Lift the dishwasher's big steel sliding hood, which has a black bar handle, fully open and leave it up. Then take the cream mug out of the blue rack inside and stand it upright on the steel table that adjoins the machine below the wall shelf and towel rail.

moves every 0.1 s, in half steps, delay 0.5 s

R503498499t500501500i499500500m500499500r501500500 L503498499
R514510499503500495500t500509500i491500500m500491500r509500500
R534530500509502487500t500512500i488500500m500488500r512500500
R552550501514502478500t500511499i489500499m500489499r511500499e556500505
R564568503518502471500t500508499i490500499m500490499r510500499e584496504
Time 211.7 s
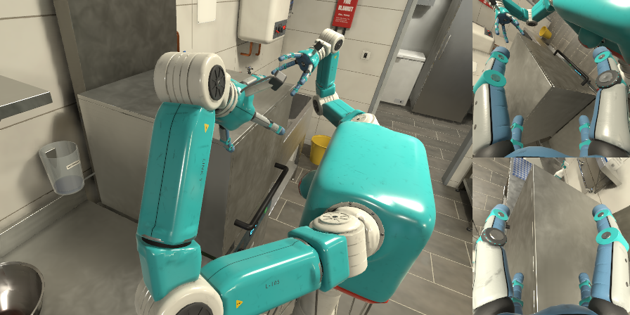C533 R551572494430551451447508584126t500427623i572500623m500572623r428500623e608610543 L511558377540552575583513446126t500573623i573500623m500427623r427500623e490592301

R563580505519502469500t500506500i489500500m500489500r511500500e591500499
R554590509516502470500t500505500i489500500m500489500r511500500e588514493
R539594516512502473500t500505500i495500500m500495500r505500500e582522487
R523598524511502476500t500506500i496500500m500496500r504500500e572532484 L500498500
R513600530507502479500t500501500e567536482
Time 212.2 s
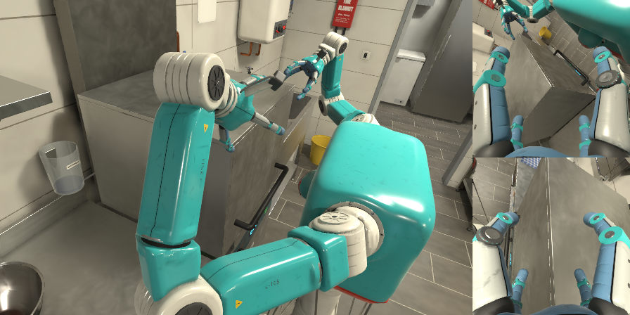C533 R559581494436563456449508586105t500440623i559500623m500559623r441500623e614610543 L511558377540552575583513446126t500573623i573500623m500427623r427500623e490592301

R508602532505502482500t500505501i485500499m500485499r515500499e564534478
R505602532504502484500t500502500i499500500m500499500r501500500e554536477
R508602532501502485500t500505500i495500500m500495500r505500500e541548474
R512604529500504487500t500502499i505500500m500505500r494500500e534556471
R515602526502506488500t500501500i504500500m500504500r496500500e546536470
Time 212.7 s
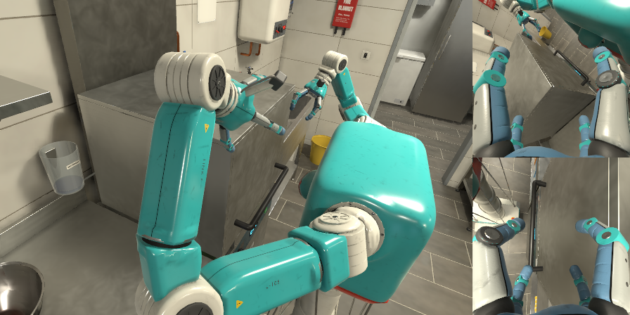C533 R570608499454582466453510588086t500449623i549500623m500548623r452500623e637615541 L512558377540552575583513446126t500573623i573500623m500427623r427500623e490592301

R519602524506506489500e554522468
R518604521507504492500e546528466
R512606516509506496500
R502608513513506498500
R491604509516506500500
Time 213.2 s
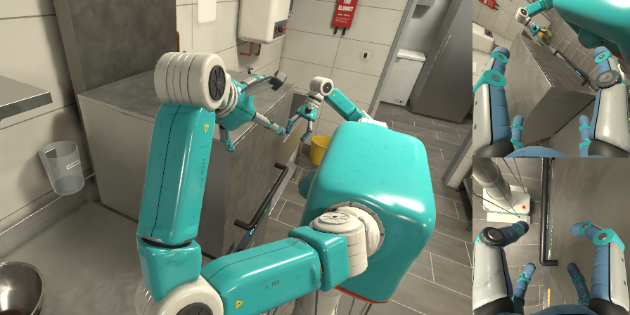C533 R573637507465588468457515589077t500454623i544500623m500544623r456500623e651628534 L512558377540552575583513446126t500573623i573500623m500427623r427500623e490592301

R484602505518506501500
R483586502515504501500
R485562499510502503500
R488534496
R496512498
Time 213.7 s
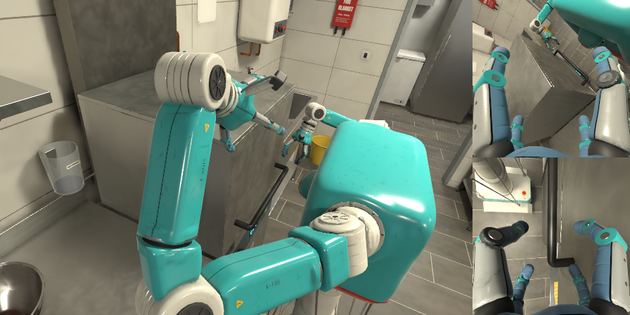C533 R576667512468592477462510592080t500453623i546500623m500546623r454500623e662637525 L512558377540552575583513446126t500573623i573500623m500427623r427500623e490592301

R500500500
hold
hold
hold
R500496500
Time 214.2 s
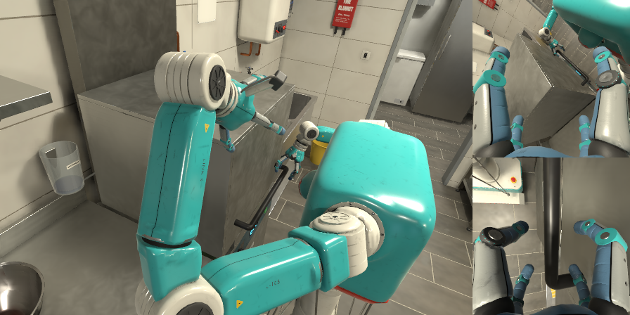C533 R572685512467593486464501593080t500453623i546500623m500546623r454500623e661645520 L512558377540552575583513446126t500573623i573500623m500427623r427500623e490592301

R502494501
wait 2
R498500499t500501500i499500500m500499500r501500500
R493516496t500509500i491500500m500491500r509500500e492518493
R487534495t500512500i488500500m500488500r512500500e488528489
R485540494t500512500i488500500m500488500r512500500e485526490
R487538495t500512500i488500500m500488500r512500500e487520491
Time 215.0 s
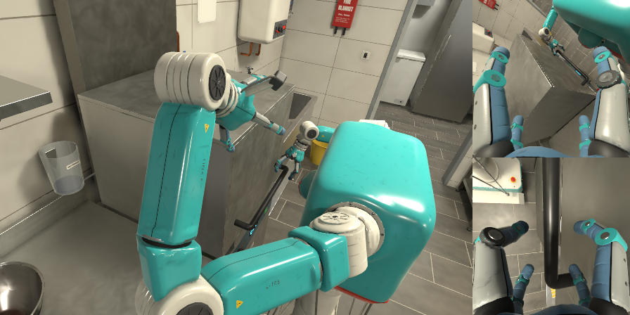C533 R572685512467593487464501593080t500453623i546500623m500546623r454500623e661645520 L512558377540552575583513446126t500573623i573500623m500427623r427500623e490592301

R488532496t500513500i488500500m500488500r512500500e489518492
R491524495t500513500i488500500m500488500r512500500e491516491
R495512497t500513500i488500500m500488500r512500500
Rt500512500i487500500m500487500r513500500
Rt500506500i489500500m500489500r511500500
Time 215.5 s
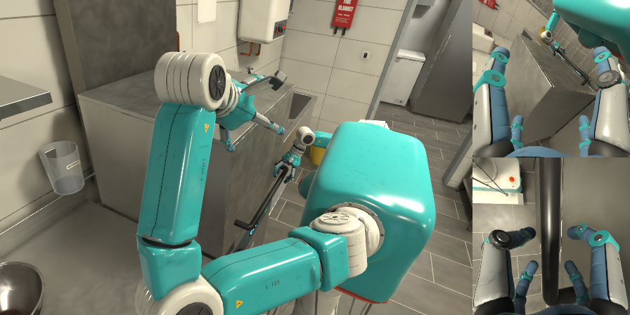C533 R569692511467593487464501593056t500466623i535500623m500535623r465500623e659649519 L512558377540552575583513446126t500573623i573500623m500427623r427500623e490592301

Rt500499499i494500499m500494499r506500499
Rt500504498i497500498m500497498r503500498
R500496500t500509496i492500495m500492495r508500495
R500486500t500515493i486500491m500486491r514500491
R500470500t500519489i479500486m500479486r521500486
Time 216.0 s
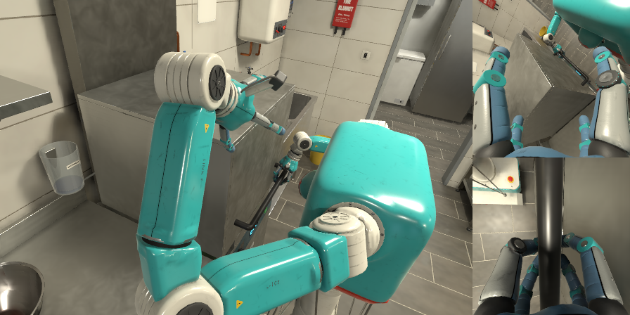C533 R567697511467593487464501593020t500484624i517500624m500517624r483500624e657652517 L512558377540552575583513446126t500573623i573500623m500427623r427500623e490592301

R499442502t500518489
R496412503t500516490m500485490
R497386501i483500488r513500491
R501362503t500515491i484500489m500486491r512500492e482460538
R501360503m500487491e475460539
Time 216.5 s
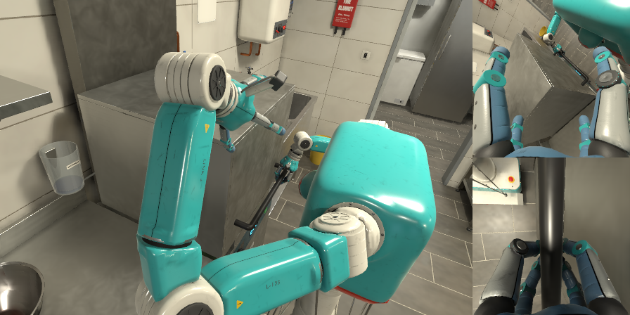C533 R568696510467593487464501593005t500488622i509500620m500507619r494500618e657652517 L512558377540552575583513446126t500573623i573500623m500427623r427500623e490592301

R499368502i484500489e474452543
R499378502t500514492i485500490m500487492r511500493e472450544
R500380500t500513492e473442542
R500378500m500488492e483414543
R500376500i485500490e483398541
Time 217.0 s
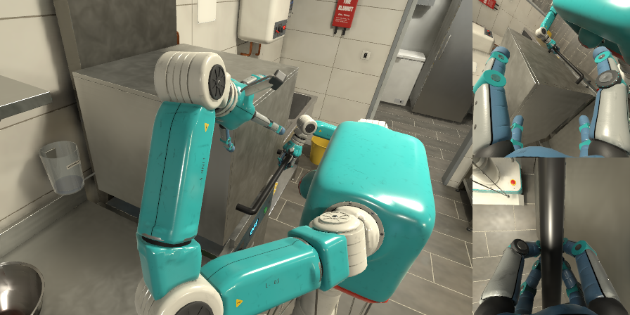C533 R568674511467594487464501593003t500489622i508500620m500506618r495500618e655645524 L511558377540552575583513446126t500573623i573500623m500427623r427500623e490592301

R501376498
R503376499e483406523
R501376498t500513493i486500491m500489493r510500494e494394515
R502376496e494396506
R502376496498500504500e491404500
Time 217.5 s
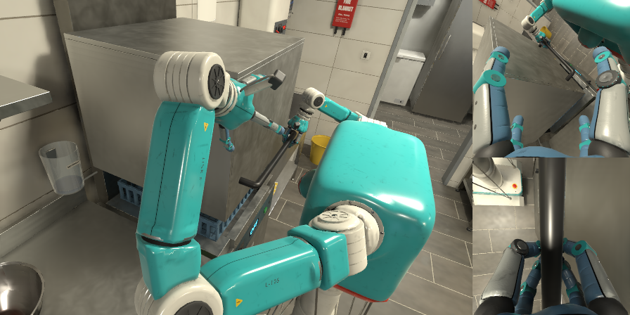C533 R568646511468594487464500593004t500489622i508500620m500506619r495500618e648629534 L511558377540552575583513446126t500573623i573500623m500427623r427500623e490592301

R502378496t500512493r509500494e495406493
R505388496i487500492m500490494e505404482
R505402496t500511493i488500492m500491494r508500495e509424482
R503428495t500511494m500491495e512442482
R503452495t500510494r507500495e514454483
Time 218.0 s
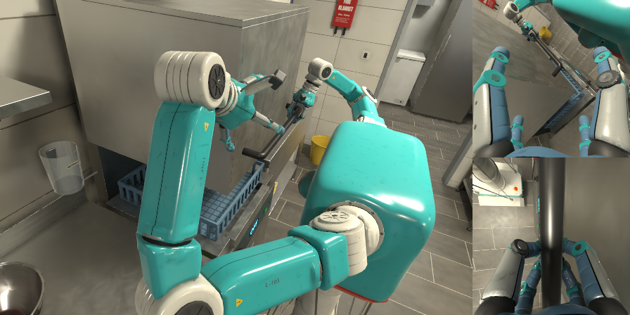C533 R567617511468594487464500593004t500489622i509500620m500506619r495500618e644603540 L512558377540552575583513446126t500573623i573500623m500427623r427500623e490592301

R505474496t500510494m500491494r508500495e514472487
Rt500511494m500490494e507490495
R503496495e503500499
R503496495500498500500i487500491m500489493r509500494e504502500
Re502502501
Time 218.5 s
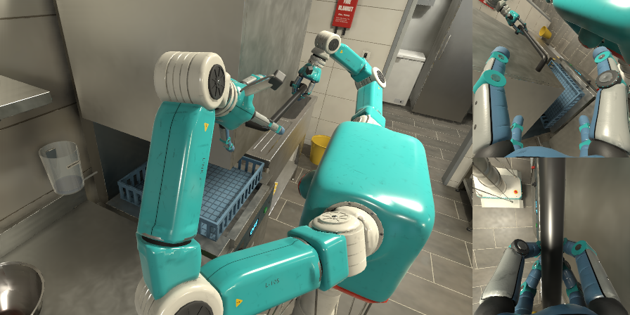C533 R567595511467593487465500594003t500490622i509500620m500507619r495500618e645582536 L511558377540552575583513446126t500573623i573500623m500427623r427500623e490592301

Re502502501
Re503502499
Ri487500492e503502499
Re503500499
Re503500499
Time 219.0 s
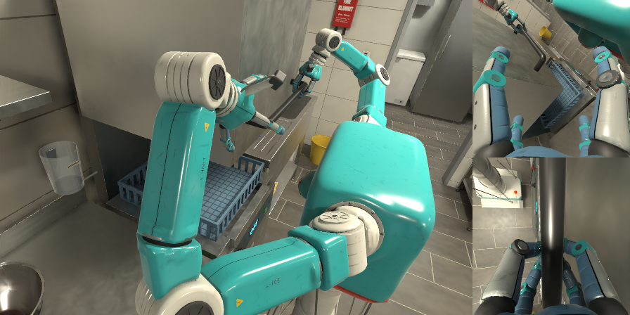C533 R567594511466593487464500593003t500490621i508500620m500506619r495500618e647579534 L512558377540552575583513446126t500573623i573500623m500427623r427500623e490592301

R503490495e504494497
R503484495e509482491
R503480495e514476487
R503478495e514474483
R503476495e515476481
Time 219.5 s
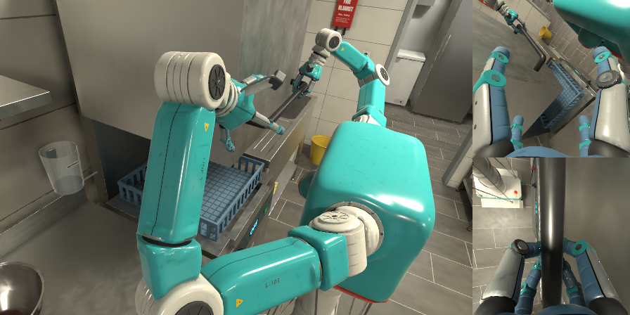C533 R567594511466593487464500593003t500490621i508500620m500506619r495500618e646579535 L511558377540552575583513446126t500573623i573500623m500427623r427500623e490592301

R503476495i488500492m500490494r508500495e512476482
R503476495e509478482
R502472492e509476482
R503486495500500500500t500511494i488500493m500491495r507500496
R503488495499500502500t500511494i489500493m500492495
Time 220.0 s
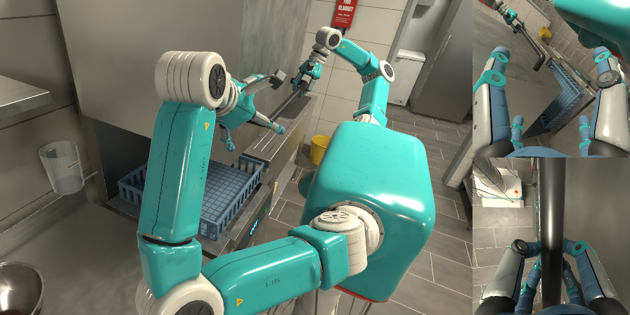C533 R567592511467593487464500593003t500490622i509500620m500506619r495500618e648574532 L512558377540552575583513446126t500573623i573500623m500427623r427500623e490592301

R503486495
R503486495
hold
hold
Rt500510494
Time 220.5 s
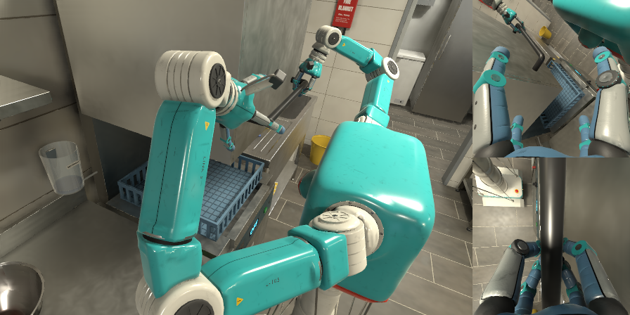C533 R567592512468594488464500593004t500489622i509500621m500507619r494500618e650570529 L512557377540552575583513446126t500573623i573500623m500427623r427500623e490592301

R501498494t500505497i495500497m500496498r503500498
R501502494t500499500i500500501m500501500r499500500
R501502494t500498500i502500500m500502500r498500500
R503502495498500499500t500496501i503500500m500503500r498500500
R510488499t500496500i503500499m500503500r497500500
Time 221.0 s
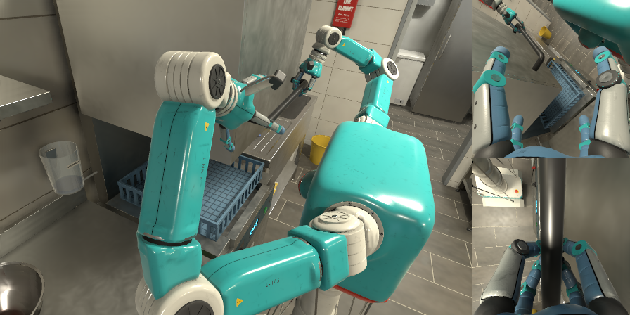C533 R567592512467594487464500593004t500489622i509500621m500507619r494500619e650571530 L512558377540552575583513446126t500573623i573500623m500427623r427500623e490592301

R517468502t500490500i509500500m500510501r490500501 L503498499
R530444500500500500500t500482500i519500500m500520503r479500503
R543426492500500504500t500474499i527500498m500530502r469500502
R561434471499500506500t500469498i533500496m500534497r463500498
R567464456498502508500t500479499i522500499m500527498r474500500
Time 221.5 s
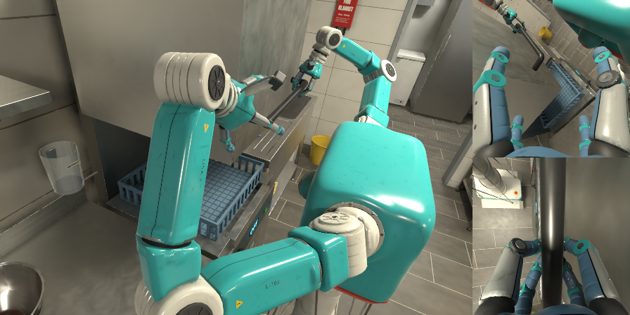C533 R567592511466593487464500593010t500486623i513500622m500510620r492500619e649573531 L511558377540552575583513446126t500573623i573500623m500427623r427500623e490592301

R560506457497504510500t500491500i510500500m500512499r488500500e466582543
R548540462495504509500t500499501i500500502m500501501e465594540
R534546471496504507500t500501501e478574524
R521534482498502504500m500498501r501500501e496548512
R511520492i499500500e501522503
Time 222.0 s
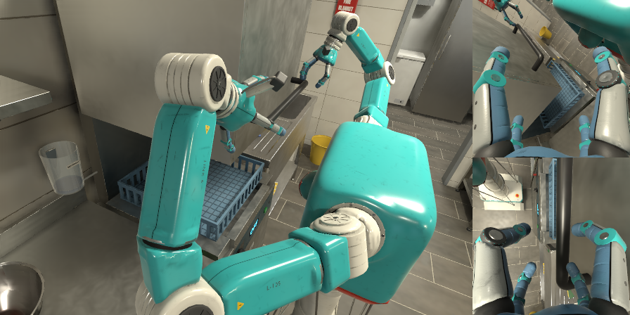C533 R577577507463592486465500594082t500452622i548500622m500547623r454500623e649574532 L512558376540552575583514446126t500573623i573500623m500427623r427500623e490592301

R504506497500500500500r501500500e503506499
hold
R500498500
hold
R501504498 L503504499e496508507
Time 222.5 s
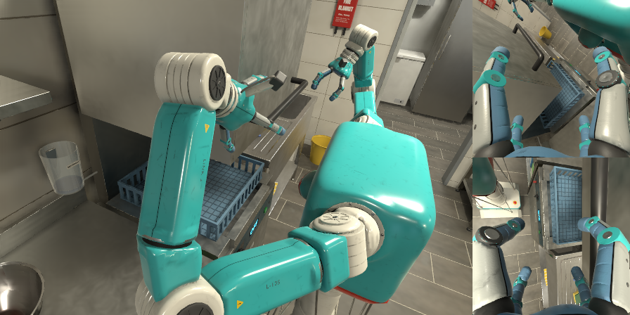C533 R587585499455588485467500594091t500448623i552500623m500552623r448500623e642593540 L512558377540552575583513446126t500573623i573500623m500427623r427500623e490592301

R500514500e488520505 L500514500e491524516
R500524500e481532506 L500524500e488536518
R500532500e481542506 L500534500e489544517
R502542501e483550507 L500542500e491554516
R503548499e481556506 L503546499e491556513
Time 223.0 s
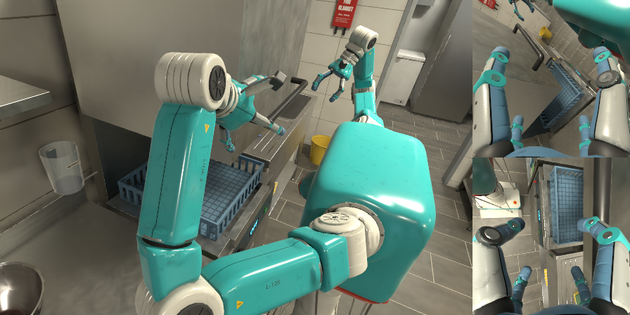C533 R587586499455588485467500594091t500448623i551500623m500552623r449500623e643594540 L512558377540552575583513446126t500573623i573500623m500427623r427500623e490592301

R501546498e484552505 L503546499e494552511
R500544500e486550504 L500544500e495550509
R502538501e490544501 L501538498e494544511
R502536501e495542502 L501536498e495544509
R501542498e492546502 L503540499e495548509
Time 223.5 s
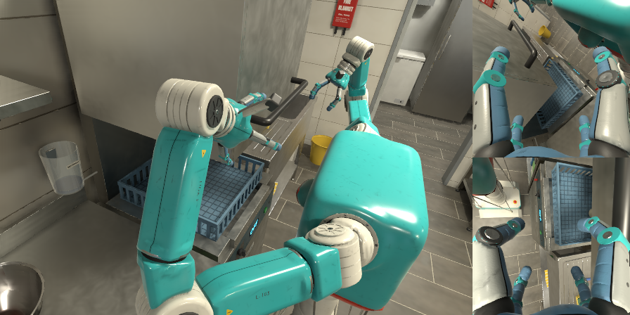C533 R587596499455588485467500594091t500448623i551500623m500552623r449500623e639604541 L511568377540552575583514446126t500573623i573500623m500427623r427500623e488603305

R501542498e492546502 L502542501e495548509
R500538500e495542502 L500538500e495544509
R502536501e497540501 L501538498e496542507
R503536499e500538500 L503536499e497542505
R501536498e497538501 L502536501e496542507
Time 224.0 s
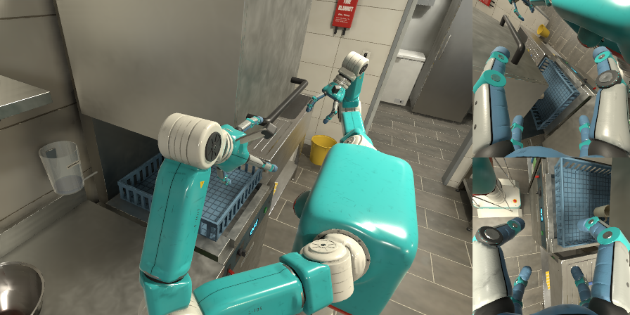C533 R587608499455588485467500594091t500448623i551500623m500552623r449500623e636617542 L511580377540552575583514446126t500573623i573500623m500427623r427500623e486617308

R501534498e497536501 L500532500e495538509
R500530500e497534501 L500530500e493534508
R500536500e500538500 L501536498e493540508
R503542499e497544501 L501544498e493548508
R503540499e499544502 L503542499e493548508
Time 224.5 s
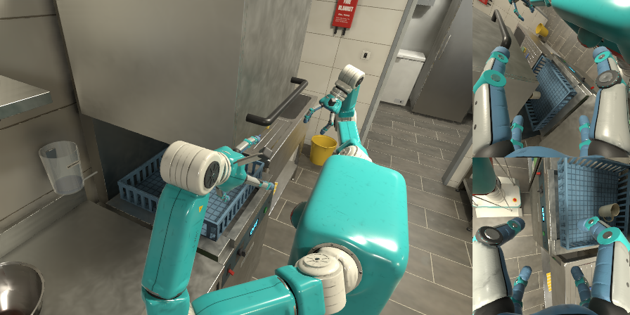C533 R587619499455588485467500594091t500448623i551500623m500552623r449500623e634629542 L512591377540552575583514446126t500573623i573500623m500427623r427500623e485629310

R501536498e500538500 L503534499e494540511
R501528498e503530499 L503526499e493534512
R503518499e504520497 L503518499e495526513
Le495514509
Re500502500 Le497504505
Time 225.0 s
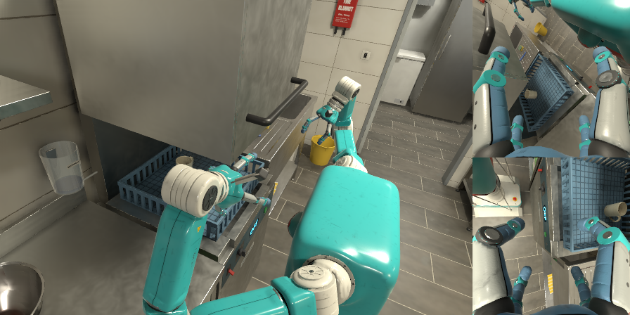C533 R587630499455588485467500594091t500448623i551500623m500552623r449500623e634640543 L511602377540552575583513446126t500573623i573500623m500427623r427500623e483640312

hold
hold
hold
R478510495495500504500t500498500i503500500m500502500r497500500e510508499
R455524491491500509500t500489500i511500500m500511500r489500500e520518497
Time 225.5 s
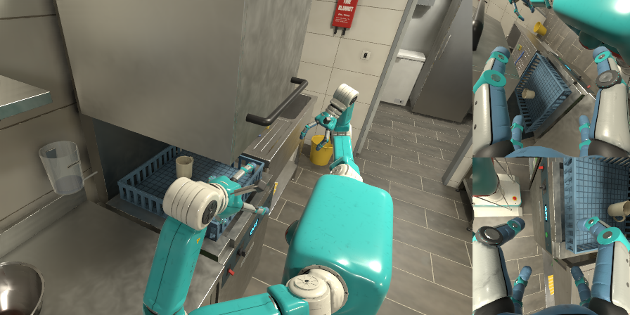C533 R587636499455588485467500594091t500448623i551500623m500552623r449500623e635646542 L512607377540552575583514446126t500573623i573500623m500427623r427500623e482648315

R440544497486500513500t500481500i519500500m500519500r481500500e524542497
R435562511483500518500t500486501i518500500m500518500r482500500e515576497
R450574530487500520500e510612494
R471580546491500518500t500496500m500503500e531620480
R489578558494502515500t500497499e549610465
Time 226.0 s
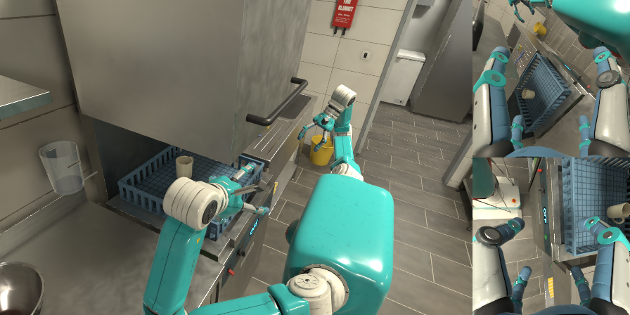C533 R583637498454587483467501594093t500447623i553500623m500553623r447500623e635647542 L512607377540552575583514446126t500573623i573500623m500427623r427500623e482648315

R499576565498502512500e556594455
R493574571503500511500e542580457
R481568569507500508500e518564467
R458558561511500506500
R435546553516500504500
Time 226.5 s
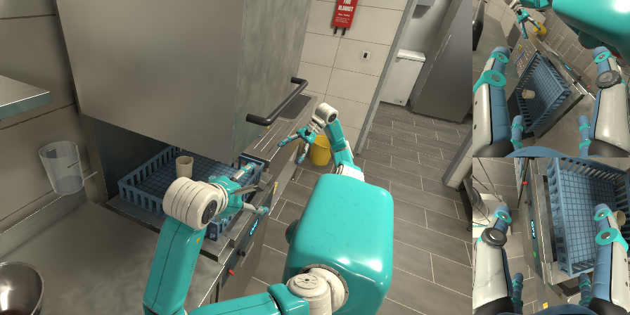C533 R570656505441576473466507594126t500428624i573500623m500573623r427500623e641669540 L511608377540552575583514446126t500573623i573500623m500427623r427500623e482648315

R416530541517500502500
R405518528516502500500
R400510521515504497500
R397504517516504495500e420464534
R398500513514504496500e411470527
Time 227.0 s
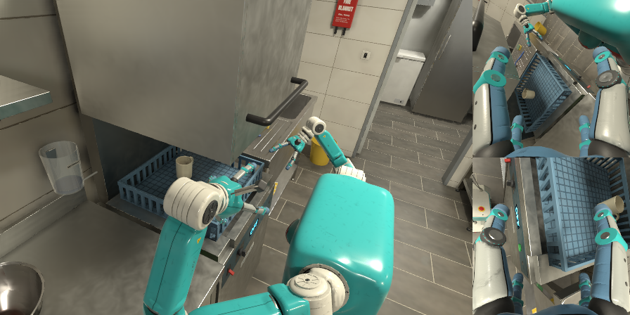C533 R563675523435572477466500594126t500427623i573500623m500573623r427500623e649688531 L512608377540552575583514446126t500573623i573500623m500427623r427500623e482648315

R397498510514504496500e404474518
R397498510512506495500e397478510
R398498508512506495500e394482502
R397498506512506495500e395484493
R396496503512506495500e394482486
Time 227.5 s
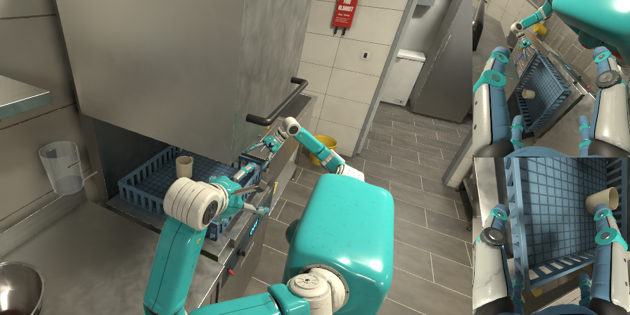C533 R537681531436576488467486593126t500427623i573500623m500573623r427500623e633682538 L512608377540552575583514446126t500573623i573500623m500427623r427500623e482648315

R397496501512506495500e398480479
R397498501513506493500e399476473
R398498500514508494500e401474465
R397500497514508494500
R399500493514508496500
